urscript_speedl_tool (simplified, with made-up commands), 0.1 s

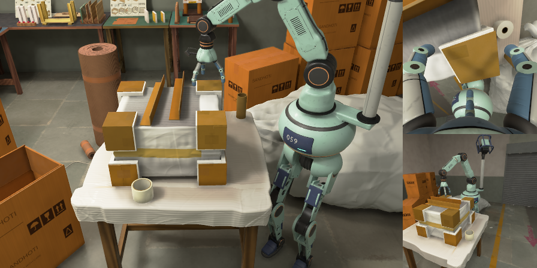R 18 696 1567, 0 100 0, 74 0 68, 137, tips 0 -77 146, 66 38 147, -67 39 146. Base. Camera 884, -1 54 84, 100 1 0

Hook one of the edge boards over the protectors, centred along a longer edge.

speedl(in_tool([0.044, -0.100, -0.082, 0.00, 0.01, -1.13]), a=5)
rq_move(35)
set_thumb([0.000, 0.000, 0.000])
set_index([-0.035, -0.026, -0.002])
set_middle([0.051, -0.034, -0.002])
set_base([0.000, 0.000, 0.00])
